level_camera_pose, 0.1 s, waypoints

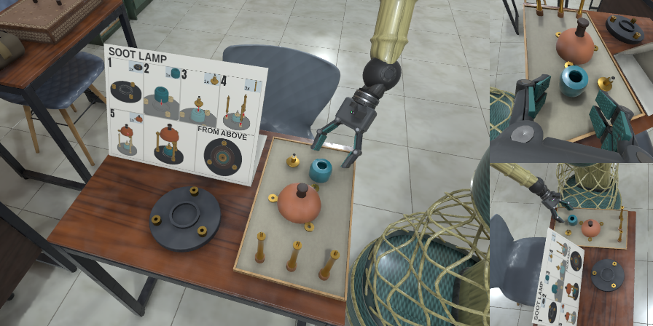R 223 620 526, -47 73 -51, -74 0 68, 80. Camera 671, -1 78 63, 100 1 0
R556655382453573449426500568080

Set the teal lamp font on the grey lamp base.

R549655374453573450426499567081
